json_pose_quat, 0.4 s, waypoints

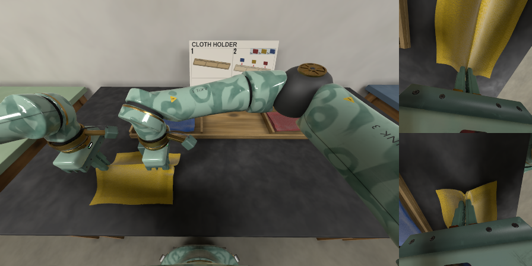R 377 105 73, -1 0 -100, -100 -4 1, 4. L 374 294 74, 2 0 -100, -100 -3 -2, 4. Base. Head 0 49. Camera 179 0 448, 66 0 -75, 0 -100 0
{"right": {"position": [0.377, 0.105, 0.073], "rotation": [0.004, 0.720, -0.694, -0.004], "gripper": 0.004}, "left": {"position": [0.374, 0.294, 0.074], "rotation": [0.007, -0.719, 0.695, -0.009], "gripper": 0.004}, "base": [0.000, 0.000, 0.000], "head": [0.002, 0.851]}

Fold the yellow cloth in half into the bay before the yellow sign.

{"right": {"position": [0.390, 0.106, 0.158], "rotation": [-0.032, 0.720, -0.693, 0.031], "gripper": 0.000}, "left": {"position": [0.386, 0.295, 0.159], "rotation": [0.039, -0.718, 0.694, -0.044], "gripper": 0.000}}
